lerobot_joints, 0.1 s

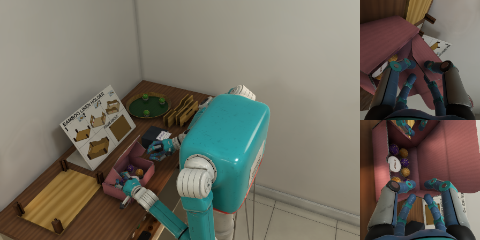R joints 42 35 -78 131 -17 -71 138, 384 -17 156, 78 50 -38, 62 -67 41, 27, tips 0 -20 123, 20 0 123, 0 20 123, -20 0 123. L joints -15 5 -15 124 -158 32 55, 432 164 128, 90 -38 -21, 42 87 26, 26, tips 0 20 123, 20 0 123, 0 -20 123, -20 0 123. Torso joints 537. Base. Camera -299 986 1261, 37 -71 -60, -89 -45 -2
{"right_j1.pos": 41.7, "right_j2.pos": 34.8, "right_j3.pos": -78.5, "right_j4.pos": 131.1, "right_j5.pos": -17.4, "right_j6.pos": -71.0, "right_j7.pos": 138.1, "right_grip.pos": 21, "right_thumb_x.pos": 0.0, "right_thumb_y.pos": -20.2, "right_thumb_z.pos": 123.2, "right_index_x.pos": 20.1, "right_index_y.pos": 0.0, "right_index_z.pos": 122.8, "right_middle_x.pos": 0.0, "right_middle_y.pos": 20.2, "right_middle_z.pos": 122.8, "right_ring_x.pos": -20.1, "right_ring_y.pos": 0.0, "right_ring_z.pos": 122.8, "left_j1.pos": -15.0, "left_j2.pos": 5.4, "left_j3.pos": -15.0, "left_j4.pos": 124.3, "left_j5.pos": -158.1, "left_j6.pos": 32.2, "left_j7.pos": 55.4, "left_grip.pos": 21, "left_thumb_x.pos": 0.0, "left_thumb_y.pos": 19.7, "left_thumb_z.pos": 123.0, "left_index_x.pos": 19.8, "left_index_y.pos": 0.0, "left_index_z.pos": 123.1, "left_middle_x.pos": 0.0, "left_middle_y.pos": -19.8, "left_middle_z.pos": 123.4, "left_ring_x.pos": -19.8, "left_ring_y.pos": 0.0, "left_ring_z.pos": 123.3, "t1.pos": 537.0, "forward.pos": 0.0, "left.pos": 0.0, "turn_left.pos": 0.0}

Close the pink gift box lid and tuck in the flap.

{"right_j1.pos": 46.8, "right_j2.pos": 34.9, "right_j3.pos": -73.3, "right_j4.pos": 134.6, "right_j5.pos": 0.1, "right_j6.pos": -73.3, "right_j7.pos": 137.8, "right_grip.pos": 21, "right_thumb_x.pos": 0.0, "right_thumb_y.pos": -20.0, "right_thumb_z.pos": 123.2, "right_index_x.pos": 20.1, "right_index_y.pos": 0.0, "right_index_z.pos": 122.6, "right_middle_x.pos": 0.0, "right_middle_y.pos": 19.7, "right_middle_z.pos": 123.4, "right_ring_x.pos": -20.2, "right_ring_y.pos": 0.0, "right_ring_z.pos": 122.7, "left_j1.pos": -15.0, "left_j2.pos": 5.3, "left_j3.pos": -14.9, "left_j4.pos": 124.5, "left_j5.pos": -158.2, "left_j6.pos": 32.6, "left_j7.pos": 55.5, "left_grip.pos": 20, "left_thumb_x.pos": 0.0, "left_thumb_y.pos": 18.3, "left_thumb_z.pos": 122.5, "left_index_x.pos": 19.2, "left_index_y.pos": 0.0, "left_index_z.pos": 123.1, "left_middle_x.pos": 0.0, "left_middle_y.pos": -20.1, "left_middle_z.pos": 123.4, "left_ring_x.pos": -19.4, "left_ring_y.pos": 0.0, "left_ring_z.pos": 123.6, "t1.pos": 535.4, "forward.pos": 0.0, "left.pos": 0.0, "turn_left.pos": 0.0}
